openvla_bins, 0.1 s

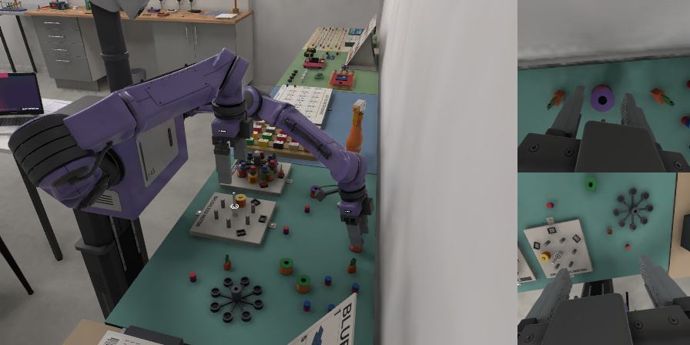R -58 -15 826, 1 85 53, -26 51 -82, 94. L 275 171 1011, 24 89 39, -51 46 -73, 51. Base. Camera 732, -1 -85 -53

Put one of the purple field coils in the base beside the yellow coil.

128 128 128 128 128 128 255 127 130 129 128 128 128 140 128 128 128
